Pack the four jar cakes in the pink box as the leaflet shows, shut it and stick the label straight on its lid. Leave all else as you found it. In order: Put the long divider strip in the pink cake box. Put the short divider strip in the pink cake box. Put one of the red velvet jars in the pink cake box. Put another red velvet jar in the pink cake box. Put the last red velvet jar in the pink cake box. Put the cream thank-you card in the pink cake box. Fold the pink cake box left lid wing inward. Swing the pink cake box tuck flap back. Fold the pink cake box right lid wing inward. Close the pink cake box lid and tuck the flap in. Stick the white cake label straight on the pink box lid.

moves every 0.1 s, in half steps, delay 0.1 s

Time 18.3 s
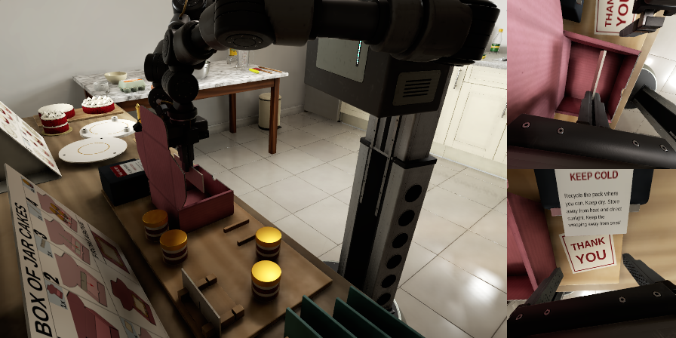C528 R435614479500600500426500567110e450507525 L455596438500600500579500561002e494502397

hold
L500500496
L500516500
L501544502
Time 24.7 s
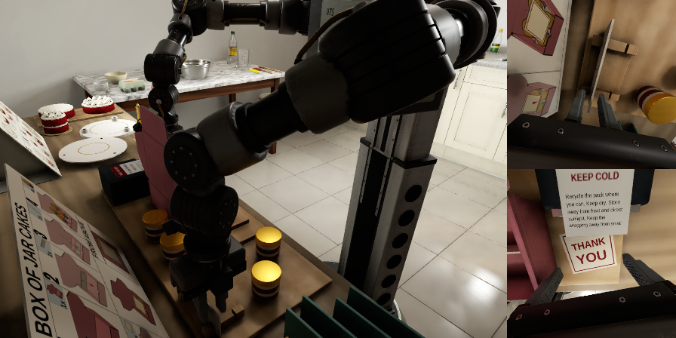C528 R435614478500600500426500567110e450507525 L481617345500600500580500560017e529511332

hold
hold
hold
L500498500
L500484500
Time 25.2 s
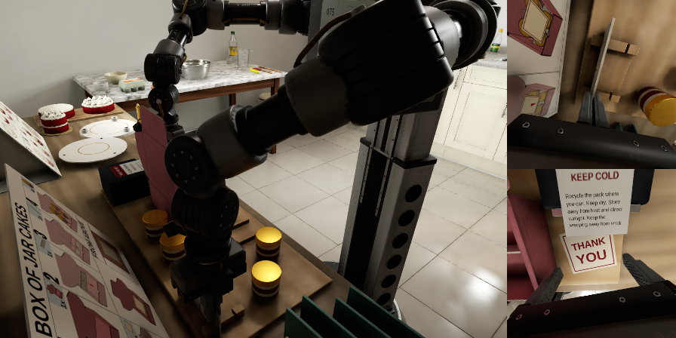C528 R435614478500600500426500567110e450507525 L481617345500600500580500560002e529511332

L500466500
L501442502
L505428509500498500500
L516440548500488500500
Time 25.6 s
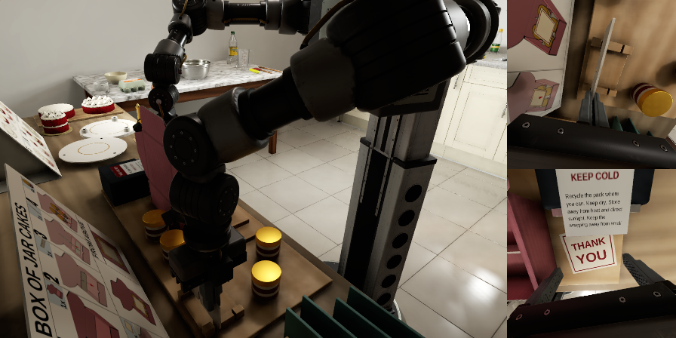C528 R435614478500600500426500567110e450507525 L481608345500600500580500560002e531504331

L532462590499474498500
L540478617499460498500e484490513
L540480622502450499500e478492518
L541480623502446499500
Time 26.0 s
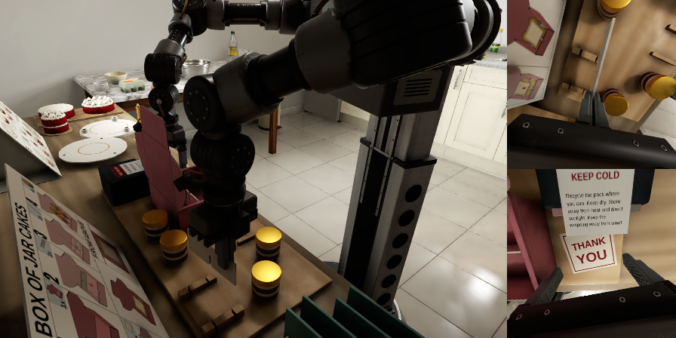C528 R435614478500600500426500567110e450507525 L488601365500600500563501578002e529501332

L543480622502444499500
L543480622500444500500
L540482622500442500500
L523484624501442497500
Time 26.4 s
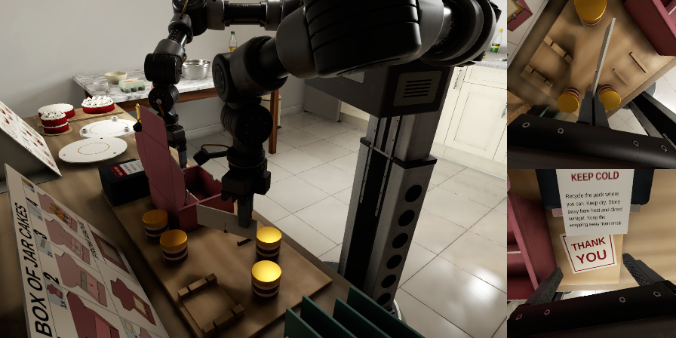C528 R435614478500600500426500567110e450507525 L496598389499600500530501596002e520501341

L501486624501442497500e425494590
L468492619502442499500e427496598
L438496610500442500500
L423500602500444500500
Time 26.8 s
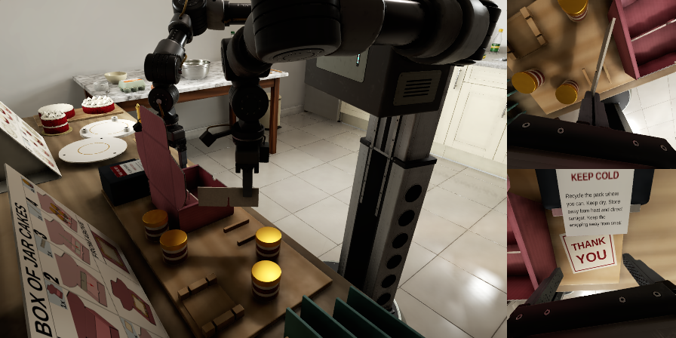C528 R435614478500600500426500567110e450507525 L492596412501600500490500600002e506501360

L417502599500444500500e449494609
L416502597501444502500e457488611
L414500598499446503500
L415500600499454503500
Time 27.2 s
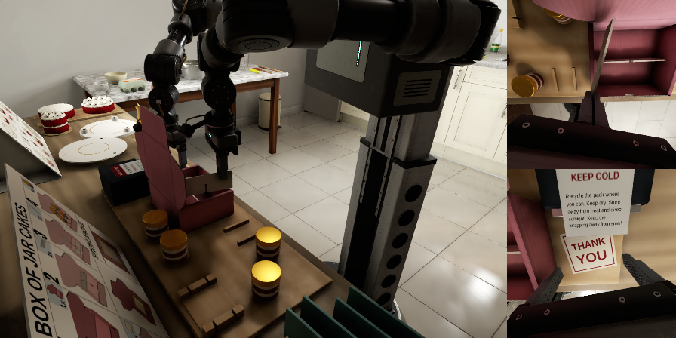C528 R435614478500600500426500567110e450507525 L475596432501600500454500589002e497501382

L421500594501464502500
L449500561501480502500
L479500525501492502500
L497500499
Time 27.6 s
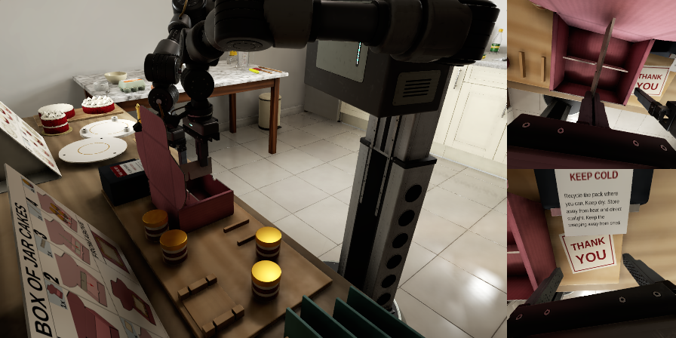C528 R435614478500600500426500567110e450507525 L464596445500600500440500580002e494503397

hold
hold
hold
L498526501
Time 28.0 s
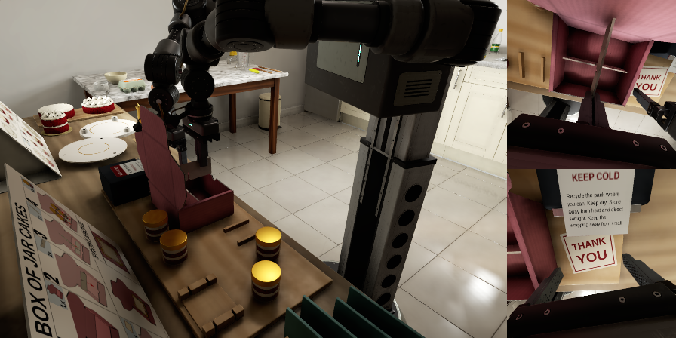C528 R435614478500600500426500567110e450507525 L465596445500600500440500580002e494503397

L497550499
L499562498500498500500
L499556498
L500546500
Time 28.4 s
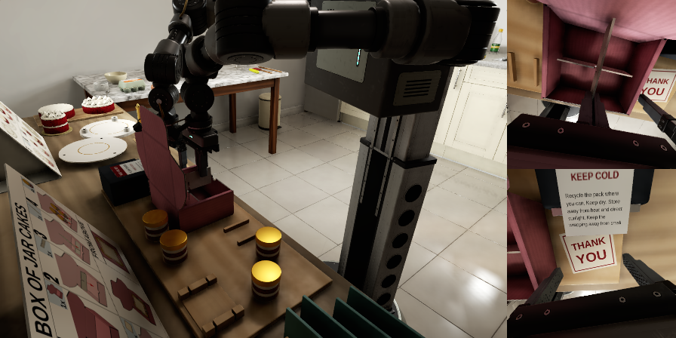C528 R435614478500600500426500567110e450507525 L464607444500600500439500579002e494511398

L500534500
L500524500
L500520500
L500520500
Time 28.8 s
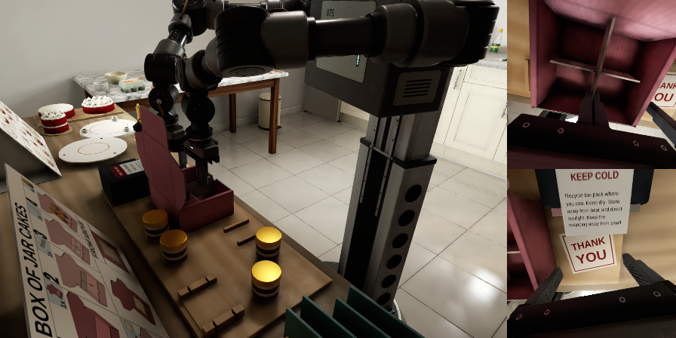C528 R435614478500600500426500567110e450507525 L464612445500600500439500579002e494515399

L500520500
L500520500
L500520500
L502516499
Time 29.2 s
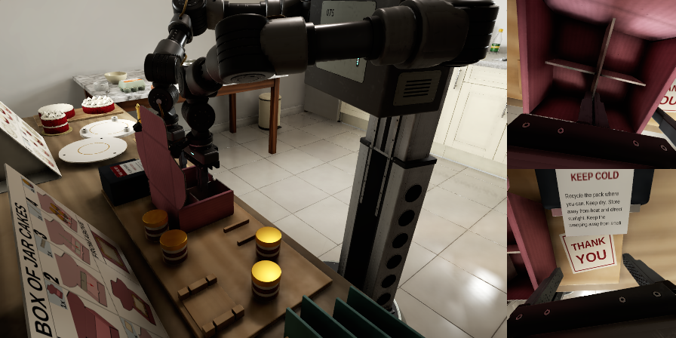C528 R435614478500600500426500567110e450507525 L464616445500600500439500579002e494518400

L500510500500500500511
L500504500
hold
hold
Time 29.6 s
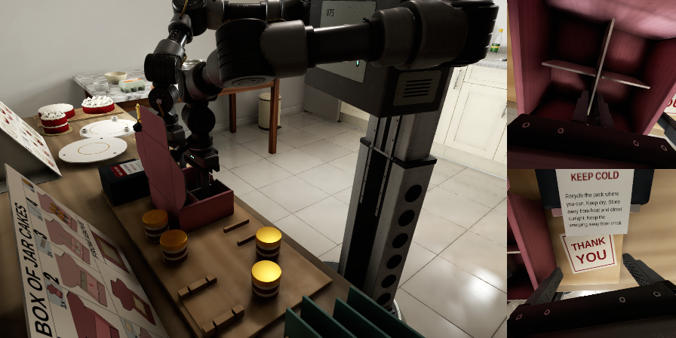C528 R435614478500600500426500567110e450507525 L464618445500600500439500579013e494519400

L500496500
L500480500
L500460500
L500434500
L507424492500500500540e498440479
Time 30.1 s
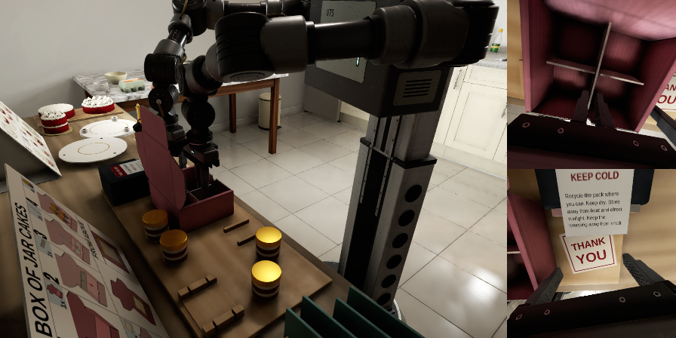C528 R435614478500600500426500567110e450507525 L464611445500600500439500579013e494514399

L530442454500500500540
L559474412500500500540
L576494383499500498540
L579496376502500499535
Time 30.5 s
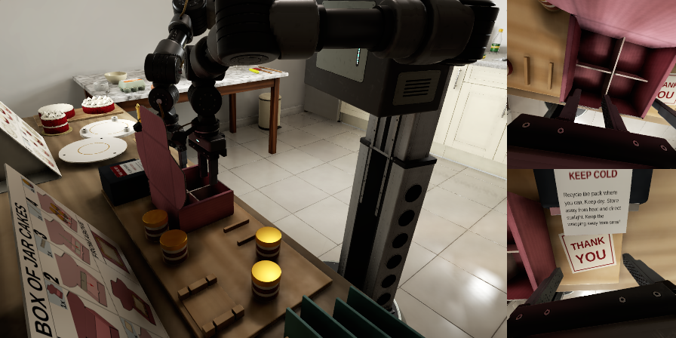C528 R435614478500600500426500567110e450507525 L473603431499600500439500579053e497507381

L580496378e549488372
L577496382501498497500e557486377
L566496381506490494500e571490374
L544498379511478492500
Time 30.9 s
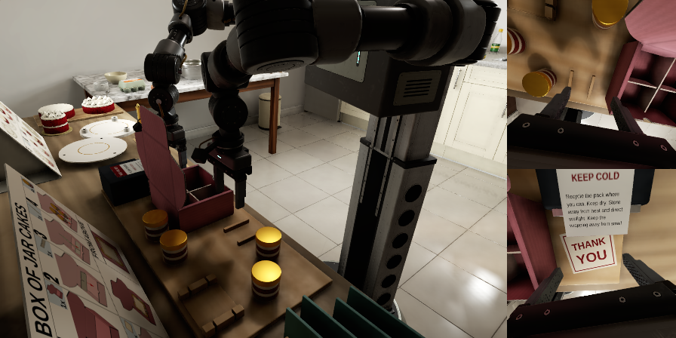C528 R435614478500600500426500567110e450508525 L488602407500600502437499578074e508505356

L492498384517470489500
L442500395518470488500
L402498410518470488500
L391500420516470487500
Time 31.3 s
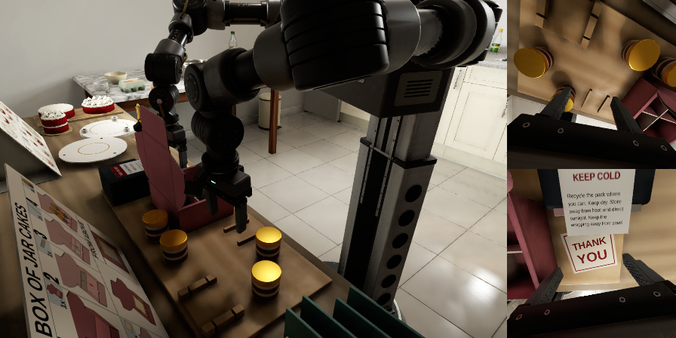C528 R435614478500600500426500567110e450507525 L480602386506599515423495563074e518506342

L387500429514470488500
L389500446514472488500e441506577
L398498500513472486500
L410496564513474486500
